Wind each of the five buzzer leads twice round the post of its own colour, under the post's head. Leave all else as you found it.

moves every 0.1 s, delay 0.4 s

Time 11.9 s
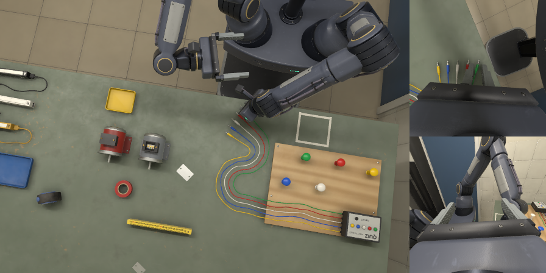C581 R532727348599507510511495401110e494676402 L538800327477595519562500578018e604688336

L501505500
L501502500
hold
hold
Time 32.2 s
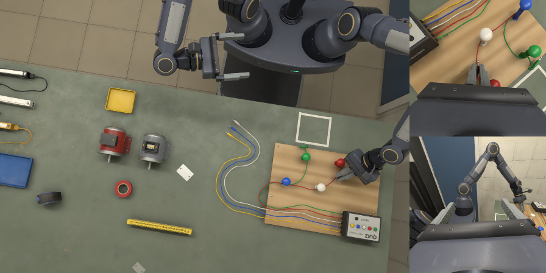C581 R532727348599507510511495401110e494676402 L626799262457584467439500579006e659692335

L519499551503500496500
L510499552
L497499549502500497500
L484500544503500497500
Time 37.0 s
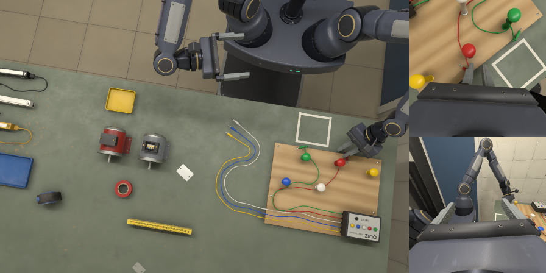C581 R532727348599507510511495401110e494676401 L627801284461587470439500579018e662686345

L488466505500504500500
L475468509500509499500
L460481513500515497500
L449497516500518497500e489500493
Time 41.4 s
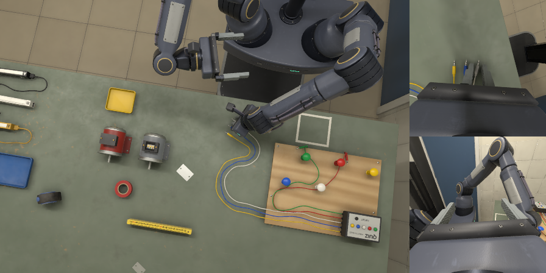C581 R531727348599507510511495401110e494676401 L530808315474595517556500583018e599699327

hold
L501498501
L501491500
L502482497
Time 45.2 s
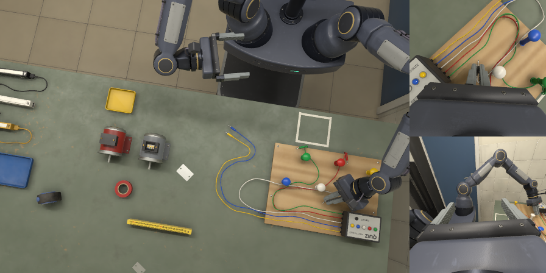C581 R532727348599507510511495401110e494676402 L612798242454584470446500584006e652702322

L465500520
L461500505500500500500
L461499492499500501500
L468499479
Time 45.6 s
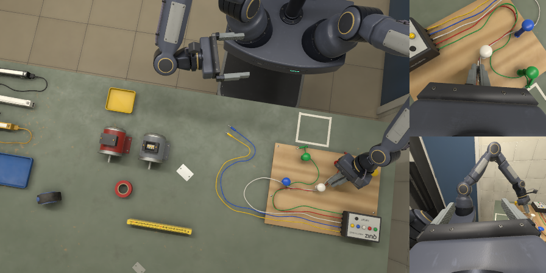C581 R532726348599507510511495401110e494676401 L613798258461584462430500572006e654692332

L477499468498500502500
L492499462497500502500
L506499460498500502500
L523498464498500502500e515520486
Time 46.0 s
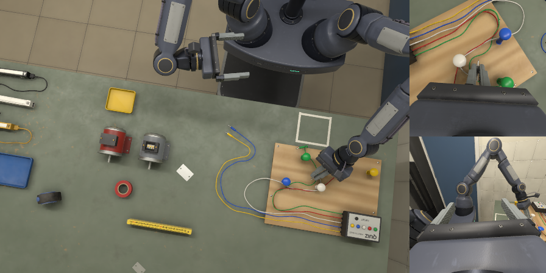C581 R532727348599507510511495401110e494676401 L597798261461584462429500571006e644690330

L537498468e524519490
L546498477
L547498486
L542498498
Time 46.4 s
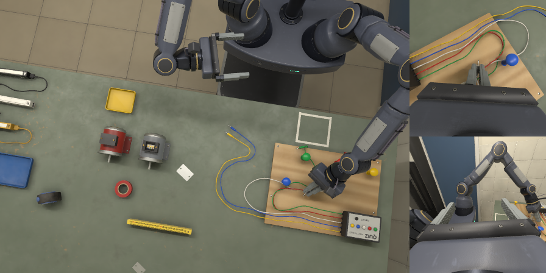C581 R532727348599507510511495401110e494676401 L593798246459582460430500571006e639697323

L537497508
L535498513
L535498513
L531498516501500499500
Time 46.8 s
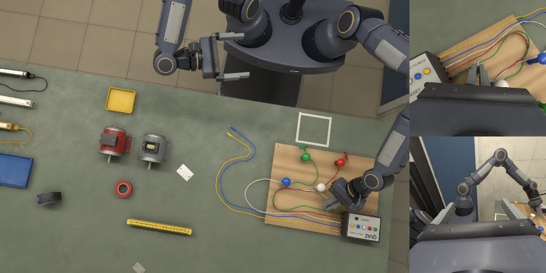C581 R532726348599507510511495401110e494676402 L610798235458581459430499571006e649703320

L522498522
L511498532502500498500
L499498540502500498500
L487498539502500498500
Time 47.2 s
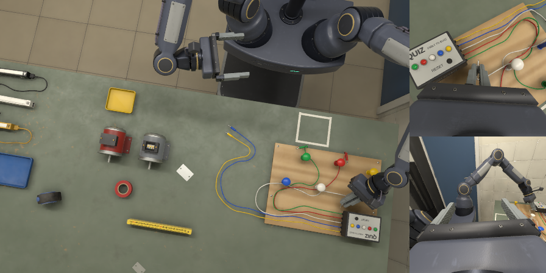C581 R532727348599507510511495401110e494676402 L626797239458581458429500571006e658701325

L477499531
L468499520501500499500
L460498514501500499500
L460499513
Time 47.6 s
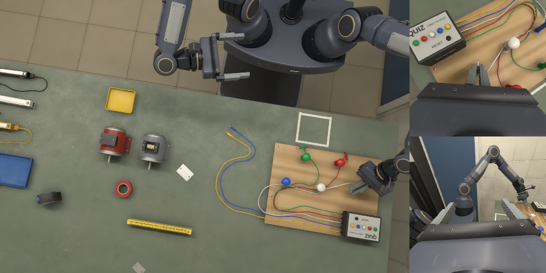C581 R532727348599507510511495401110e494676402 L631797252460583460429500571006e662695333

L461500514
L458501505
L455502492500501501500
L459503479499501501500
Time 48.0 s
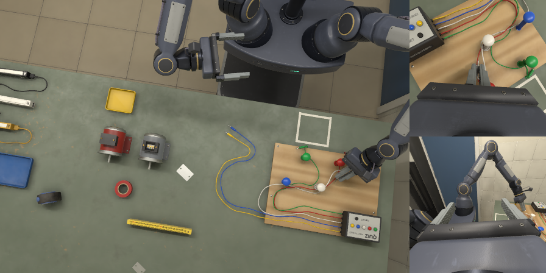C581 R532727348599507510511495401110e494676402 L619796262462584462429500571006e656690336

L470502470498500502500
L484501464497500502500e491517479
L500500462498500502500
L515499464498500502500
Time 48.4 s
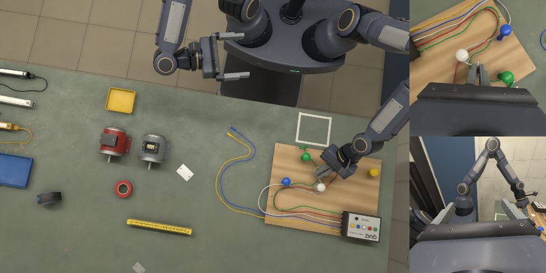C581 R532727348599507510511495401110e494676402 L598797262461584462430499571006e642690330

L527499470498500502500
L536499484
L540499496
L535500508500500499500
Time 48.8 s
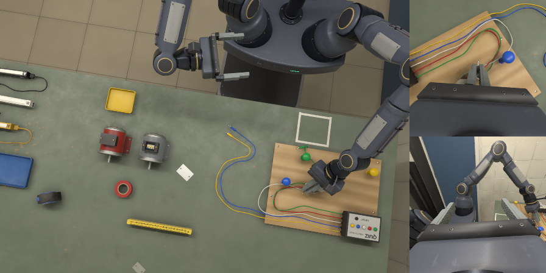C581 R532726348599507510511495401110e494676401 L592798248459582460430500571006e639696324

L528503516501500499500
L518506517501500499500
L510507513501500499512
L504505507
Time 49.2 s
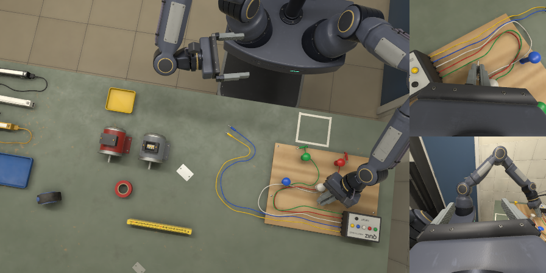C581 R532727348599507510511495401110e494676402 L606798240458581459430500571006e648700322

hold
hold
hold
hold
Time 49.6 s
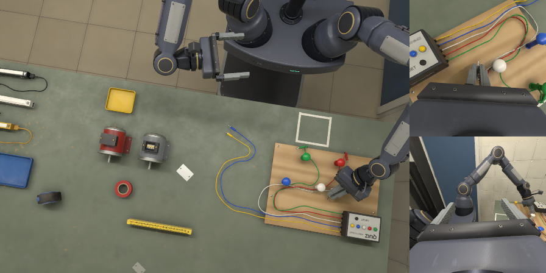C581 R532727348599507510511495401110e494676401 L614800246459582460430500571006e653699325

hold
hold
L499499501
hold
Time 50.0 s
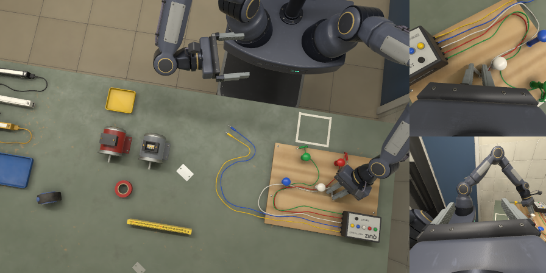C581 R532727348599507510511495401110e494676401 L615801246459582460430500571018e653699325

hold
hold
hold
L500485501
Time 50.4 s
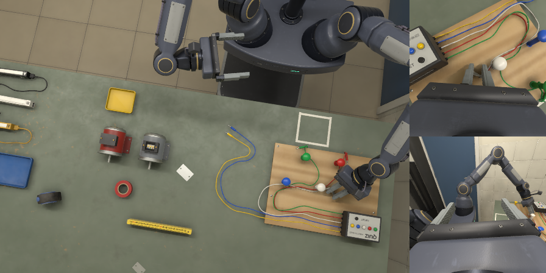C581 R532727348599507510511495401110e494676401 L615801246459582460430500571018e653699325

L498471503
L488465510500504499500
L475468518500510498500
L462481527500516496500
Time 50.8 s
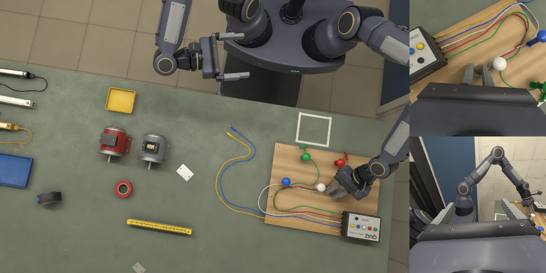C581 R532727348599507510511495401110e494676401 L614801246459582460430500571018e653699325

L453495534501520495500e487492505
L449503536501522495500
L448504537500522495500
L449504537500522495500
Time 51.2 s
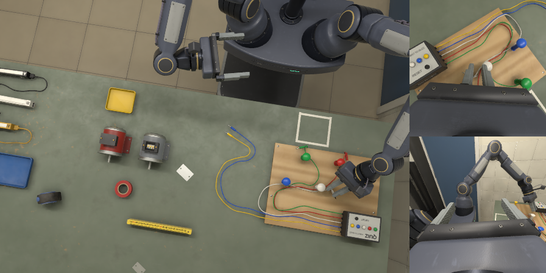C581 R532727348599507510511495401110e494676401 L609788250458583463435501576018e649691331

L449505538501523495500
L450505537501522495500
L450505537501522496500
L449505538501522496500
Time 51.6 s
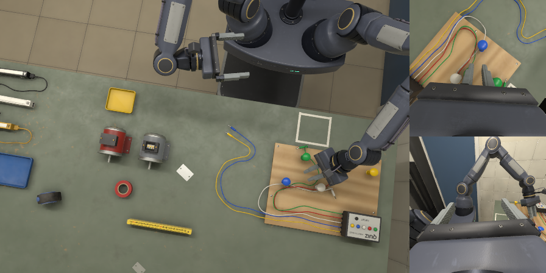C581 R532727348599507510511496401110e494676401 L588788265455586477461504592018e642688333

L450505537500522495500
L450504537500522495500e465508494
L451505536501522495500
L452508535501522495500
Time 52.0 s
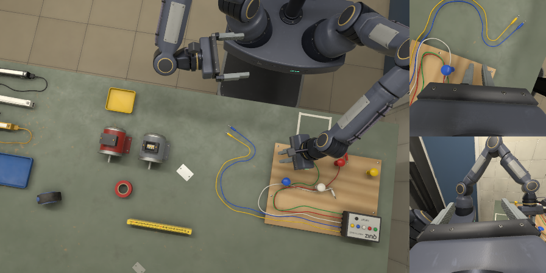C581 R532727348599507510511495401110e494676401 L565790281456590493495505600018e631688331

L454511535500522496500
L464512528500518497500
L477512518500512498500
L489509509500506499500
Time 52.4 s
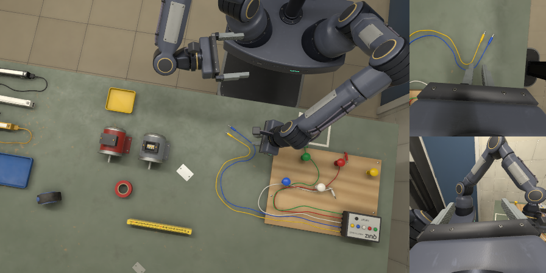C581 R532727348599507510511495401110e494676401 L544793296464593507528503596018e616691329

L497504504
L501501501
hold
hold
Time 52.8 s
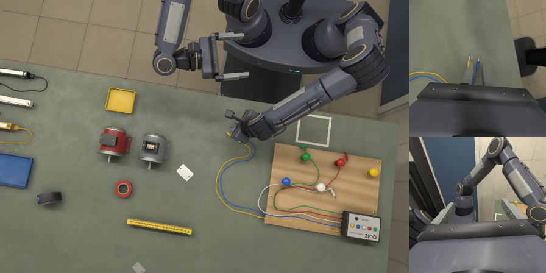C581 R531727348599507510511495401110e494676401 L527798308473595516553501585018e601697328

hold
hold
hold
hold
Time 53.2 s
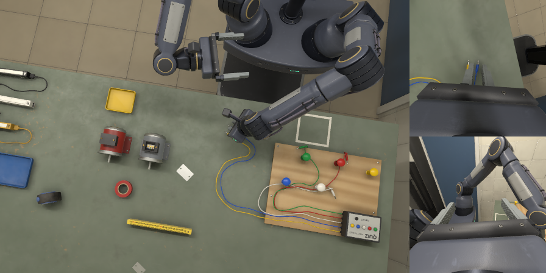C581 R531727348599507510511495401110e494676401 L526800309473595517554500584018e599698328

L502499500
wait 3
L501508501
L501516501
L501518501
L501514501
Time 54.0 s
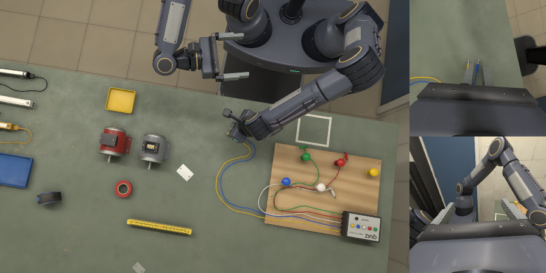C581 R531727348599507510511495401110e494676401 L527799308473595517554500584018e600698327

L501509501500500500500
L501505501
L501502501
hold
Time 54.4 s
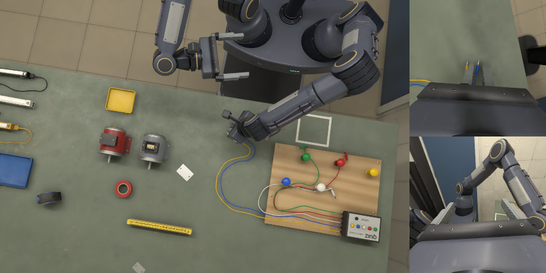C581 R531727348599507510511495401110e494676401 L527806309473595517554500584018e597701325

hold
L501499500500500500482
hold
hold
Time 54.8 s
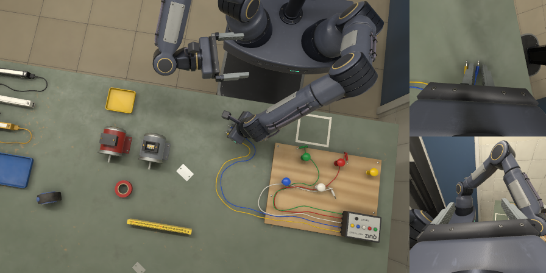C581 R531727348599507510511495401110e494676401 L527808309473595517554500584018e597702325

hold
hold
hold
L501498501
L502491499
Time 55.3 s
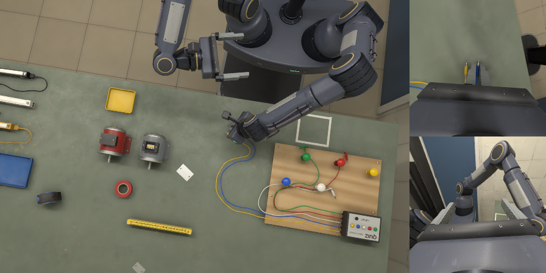C581 R531727348599507510511495401110e494676401 L527808309473595517554500584007e597702325

L502482497
L503474492
L505473488
L504482491
hold
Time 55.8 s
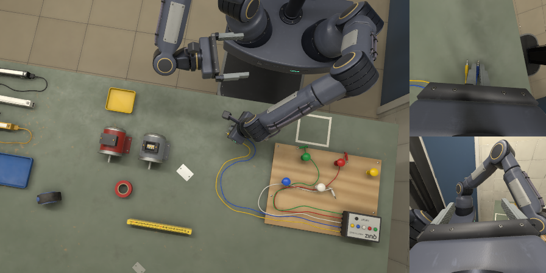C581 R531727348599507510511495401110e494676401 L527804308473595517554500584007e598700326

hold
hold
hold
hold
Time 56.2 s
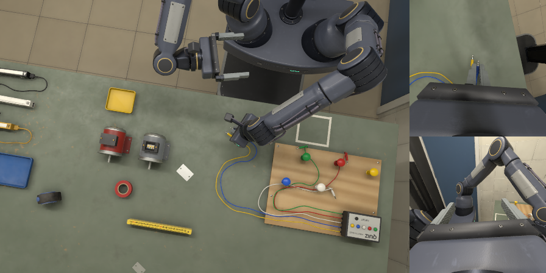C581 R531727348599507510511495401110e494676401 L528797304473595517554500584007e601698327

L508492488
L515484474500498501500e516502492
L522483464501495502500
L525486458501492502500
L527492454501488502500
L528499453502485503500
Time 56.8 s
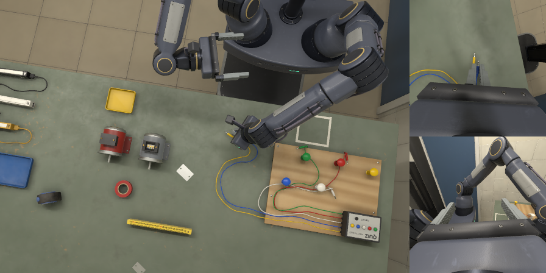C581 R531727348599507510511495401110e494676401 L531794299473595517553500585007e604698325

L529508454502483504500
L528514456501484504500
L529516457500484505500
L530515457500484505500
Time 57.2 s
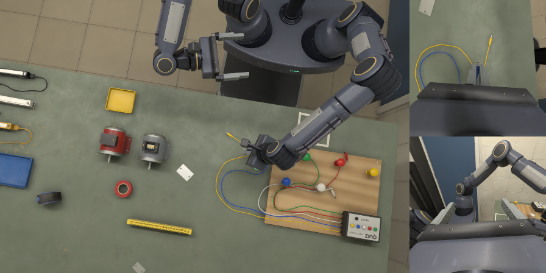C581 R531727348599507510511495401110e494676402 L540790282468594515541500591007e610700322

L531509457500483505500
L532503459500484505500
L536500467500484504500
L539500477499483504500
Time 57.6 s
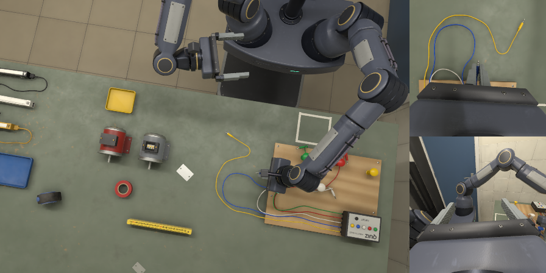C581 R532727348599507510511495401110e494676402 L553796262459591507517500599007e617706315

L539498494499484504500
L541498508499484504500
L534499522499484503500
L524499532499484502500e525472523
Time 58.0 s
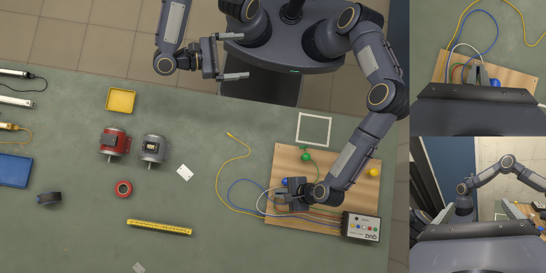C581 R532727348599507510511495401110e494676402 L567798246452588497493499600007e625712311

L509499539500484501500
L496499540500485501500
L481500536500488501500
L471499527500491501500
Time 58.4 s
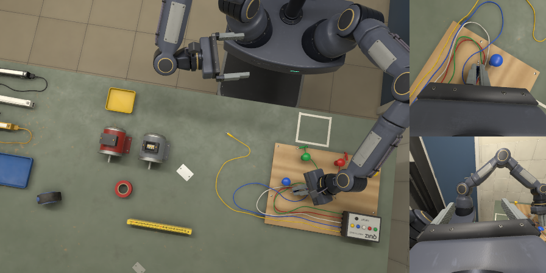C581 R532727348599507510511495401110e494676402 L583798251450585483468500595007e638704317

L463499513499495501500
L460499500499499501500
L464500485499500502500
L471499473499500503500
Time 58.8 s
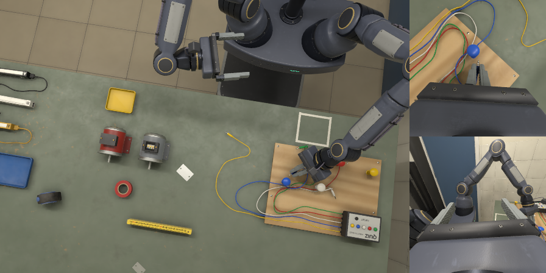C581 R532727348599507510511495401110e494676401 L577798267453584472448500586007e637692327

L485499465498500503500
L498499462
L513499464
L526498470
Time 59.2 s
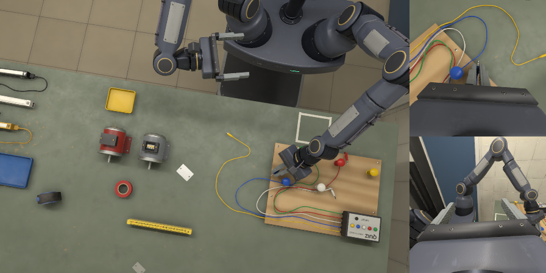C581 R532727348599507510511495401110e494676401 L563798264452583470447500585007e627693325

L536498481499500501500
L540498494
L540497510500500500500
L534496524501500498500e527487514
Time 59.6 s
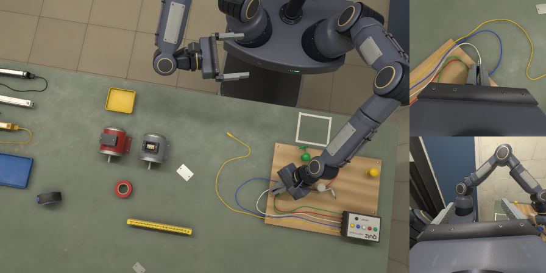C581 R532727348599507510511495401110e494676401 L564798248451581470447500585007e625701319

L522496535501500497500e519482518
L511497542502500497500e508480520
L496498546502500498500
L483500549502500498500
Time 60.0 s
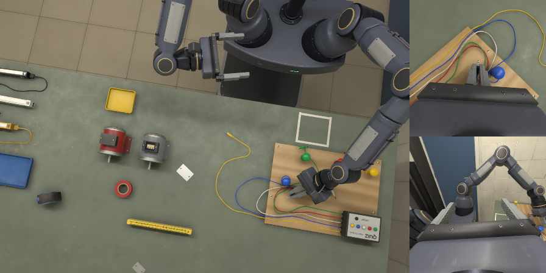C581 R532727348599507510511495401110e494676402 L580797247450581469447500585007e636701319

L474501546502500498500
L467501543
L461501532
L456501520
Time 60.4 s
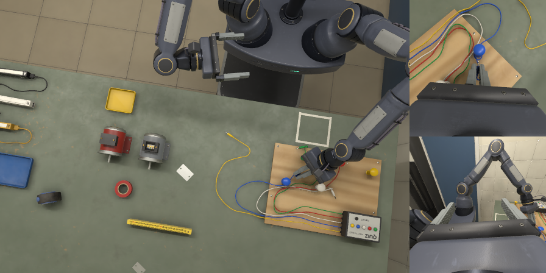C581 R532727348599507510511495401110e494676402 L582796266453583471447500585007e641692327

L457501503500501501500
L459501488499501502500
L468501473498500502500
L478500463498500503500
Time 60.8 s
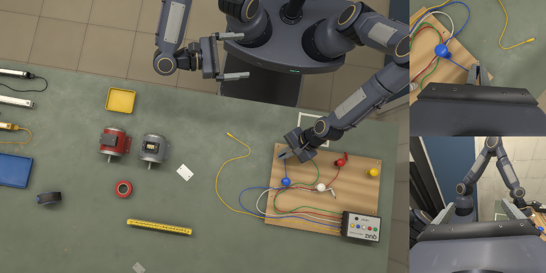C581 R532727348599507510511495401110e494676401 L565797282454584472447500585007e627686333

L492499455498500503500
L506499451498500503500
L520499454
L532499458
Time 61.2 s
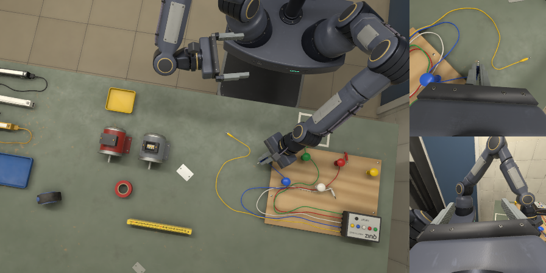C581 R532727348599507510511495401110e494676401 L551798274453583471448500585007e617690330

L541499466e529514486
L546499477
L547498490
L544498503
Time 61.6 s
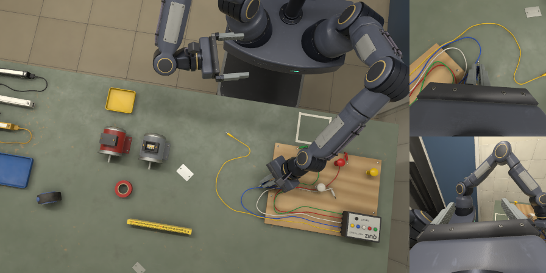C581 R532727348599507510511495401110e494676402 L555798253450581470448500585007e618699321

L534500515500499499500
L526502520501499498500
L514505518
L507508512501500499512
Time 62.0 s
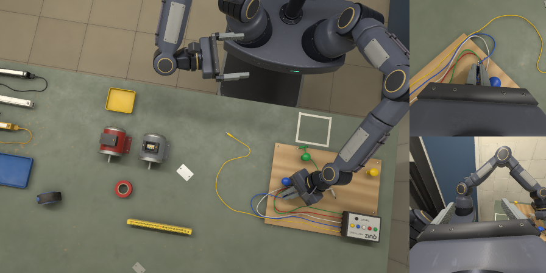C581 R532727348599507510511495401110e494676402 L574798245450581469448500585007e631702317

L502507507
hold
hold
hold
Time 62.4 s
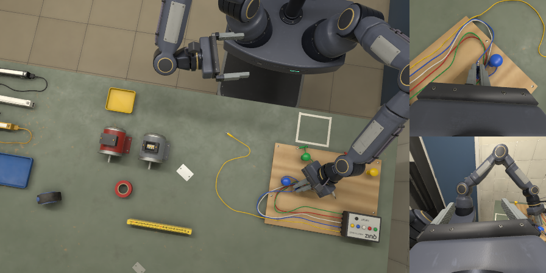C581 R532727348599507510511495401110e494676402 L584799252451582469447500585007e640699321

hold
hold
hold
L500499501
